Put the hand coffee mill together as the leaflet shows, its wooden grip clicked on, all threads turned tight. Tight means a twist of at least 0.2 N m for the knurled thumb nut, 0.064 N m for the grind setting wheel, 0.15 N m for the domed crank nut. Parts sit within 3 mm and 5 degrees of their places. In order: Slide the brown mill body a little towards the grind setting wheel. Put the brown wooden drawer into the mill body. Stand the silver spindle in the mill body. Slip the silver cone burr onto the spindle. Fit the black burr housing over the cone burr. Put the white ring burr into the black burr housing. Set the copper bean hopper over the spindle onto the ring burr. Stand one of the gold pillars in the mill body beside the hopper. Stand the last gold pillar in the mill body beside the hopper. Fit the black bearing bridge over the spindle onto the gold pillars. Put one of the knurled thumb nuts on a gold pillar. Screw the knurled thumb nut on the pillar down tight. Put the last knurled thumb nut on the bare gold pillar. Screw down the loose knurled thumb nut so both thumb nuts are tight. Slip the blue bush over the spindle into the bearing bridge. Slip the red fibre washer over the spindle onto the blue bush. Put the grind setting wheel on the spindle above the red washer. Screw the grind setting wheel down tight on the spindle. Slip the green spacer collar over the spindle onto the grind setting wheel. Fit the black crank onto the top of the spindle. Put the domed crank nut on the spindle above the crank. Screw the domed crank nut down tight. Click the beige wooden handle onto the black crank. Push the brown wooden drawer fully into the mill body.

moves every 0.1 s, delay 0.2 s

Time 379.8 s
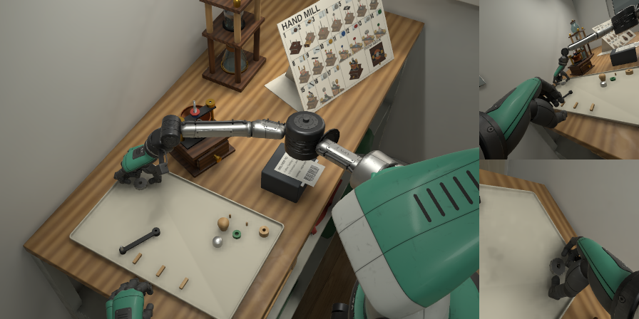C551 R428786461500600499400500496030t516516607i516578608m506544574r491540566l479539560e536736460 L447759364514584553521550416016t515468624i521438625m504438625r487437622l472435609e501755263

hold
Rt500504499i500495500
R500500500
Ri500495500
Rt501504500i501495500
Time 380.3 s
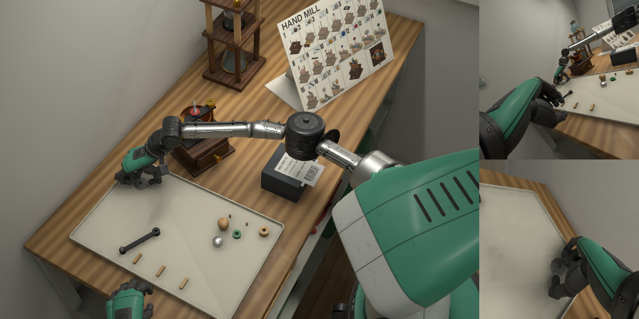C551 R428787461500600500400500496026t516518607i516574608m506544574r491540566l479539560e536736460 L447759364514584553521550416016t515468624i521438625m504438625r487437622l472435609e501755263

Ri501495500
Rt501503500i501495500
Rt500502500i500495500
Rt500499500i500499500
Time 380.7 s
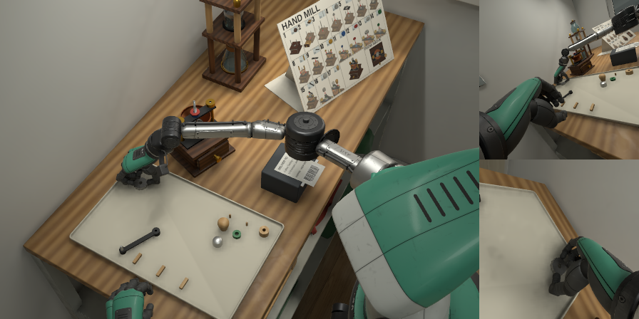C551 R428787461500600500400500496019t517522607i517569608m506544574r491540566l479539560e536736460 L447759364514584553521550416016t515468624i521438625m504438625r487437622l472435609e501755263

Rt500501499i500498499r500501499l500500499
Rt500504498i501497498m500500497r500501498l500500498
Rt500504499r500500497l501500497
Rt500504499i501495498m500500497r500500497
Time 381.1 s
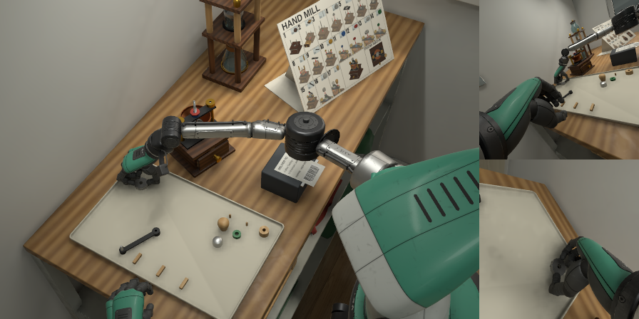C551 R428787461500600500400500496019t517522606i517568608m507544573r491540565l479539559e536736460 L447759364514584553521550416016t515468624i521438625m504438625r487437622l472435609e501755263

Rt500504499i501494498m500500497r500500497l501500497
Rt500505499i501493498m500500497r499500497
Rt500505498i501492497m500500497r499500497l500500498
R500494501m500500497r500500497l500500498
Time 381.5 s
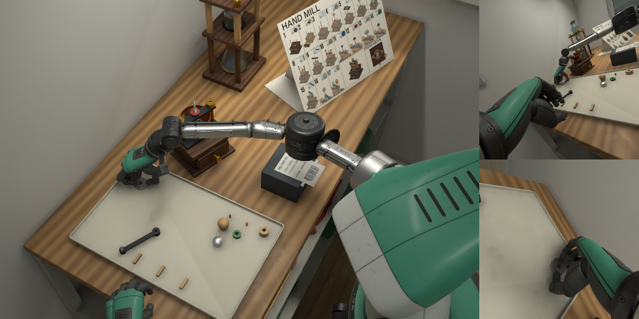C551 R428786461500600500400500496018t517523607i517569608m507544569r490540561l479539555e536736460 L447759364514584553521550416016t515468624i521438625m504438625r487437622l472435609e501755263

R501484501
R502468502m500500497r500501498l500501498
R506453504
R511445508e508476508
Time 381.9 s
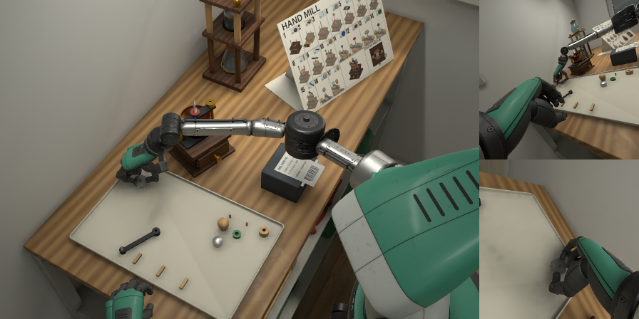C551 R429778462500600500400500496018t517523607i517568608m507544565r490540558l479540553e536734461 L447759364514584553521550416016t515468624i521438625m504438625r487437622l472435609e501755263

R516445513500499500500m500501498r500501498l500501499
R521448518500497500500
R526453522500495500500
R531458526500494500500r499502499l500501499
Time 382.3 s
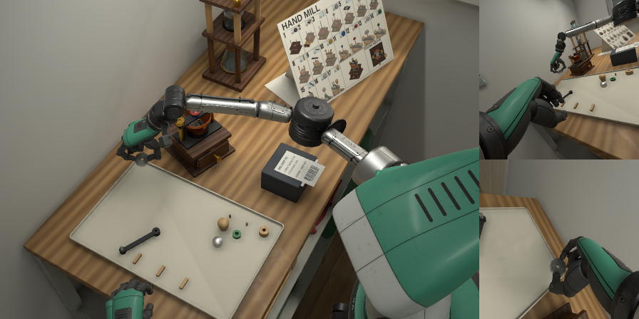C551 R436756467500600500400500494018t517523607i517568608m507545563r490541556l478541552e540726464 L447759364514584553521550416016t515468624i521438625m504438625r487437622l472435609e501755263

R534463529500494500500
R537466531500494500500
R538469532500493500500
R539471533500493499500e522490510
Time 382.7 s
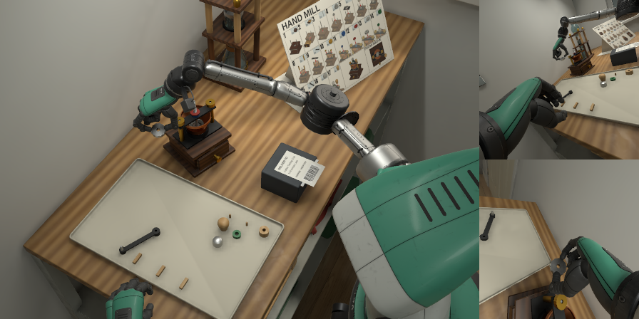C551 R448743477499600500401499486018t517523607i517568608m507545563r490543556l478542551e550722470 L447759364514584553521550416016t515468624i521438625m504438625r487437622l472435609e501755263

R539473533500494499500e519488509
R533481528500495500500
R523496519
R513507511500498499500
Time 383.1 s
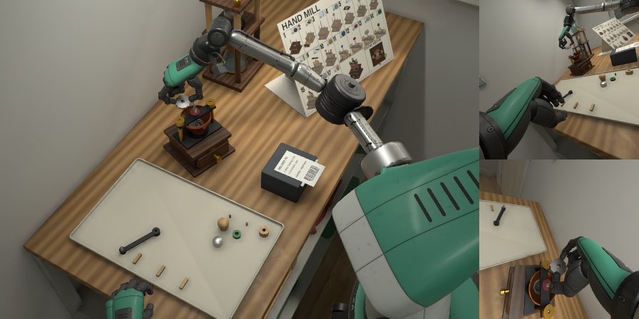C551 R465733491499600500403499477018t517523607i517568608m507545563r490543556l478542551e558718474 L447759364514584553521550416016t515468624i521438625m504438625r487437622l472435609e501755263

R506510505
R501506501
hold
hold
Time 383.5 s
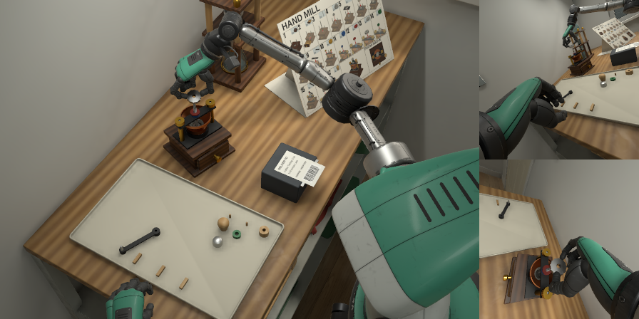C551 R467736493500600500403500476018t517523607i517568608m507545563r490543556l478542551e561720476 L447759364514584553521550416016t515468624i521438625m504438625r487437622l472435609e501755263

hold
R500500500498500500500
R500500500492500498500
R500501501486500495500
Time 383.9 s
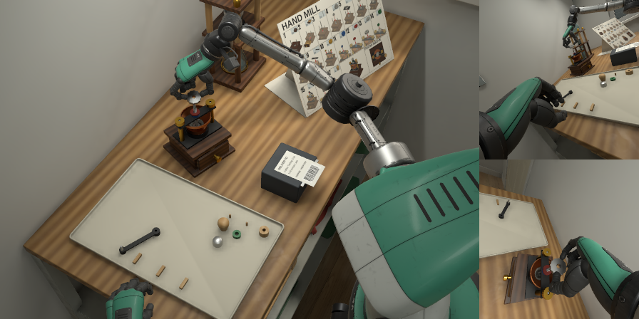C551 R467736493500600499403499476018t517523607i517568608m507545563r490543556l478542551e561720476 L447759364514584553521550416016t515468624i521438625m504438625r487437622l472435609e501755263

R500501501483500494500
R499501501483500494500
R500502500486500496500
R500504499491500497500
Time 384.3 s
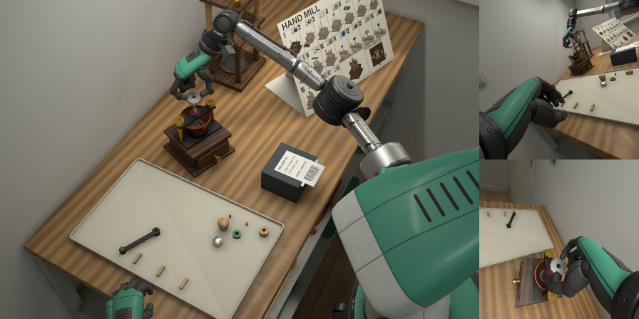C551 R467736493507597475403501476018t517523607i517568608m507545563r490543556l478542551e552718472 L447759364514584553521550416016t515468624i521438625m504438625r487437622l472435609e501755263

R501505500496500498500
R500505500
R501503500t498505498
hold
